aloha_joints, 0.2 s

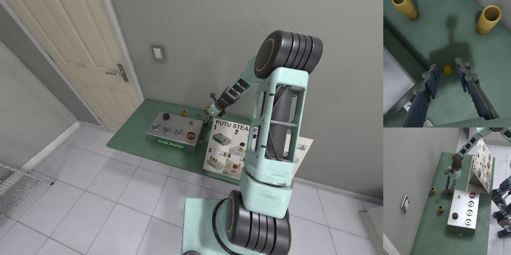R joints 11 42 11 102 29 23 104, 610 55 75, 29 29 -91, 71 -70 0, 35. Torso joints 372. Camera -2 138 705, 65 3 -76, 4 -100 0
[0.198, 0.739, 0.188, 1.779, 0.510, 0.400, 1.822, 0.26, 0.372]

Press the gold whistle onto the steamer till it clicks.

[0.210, 0.773, 0.203, 1.780, 0.520, 0.366, 1.798, 0.26, 0.372]
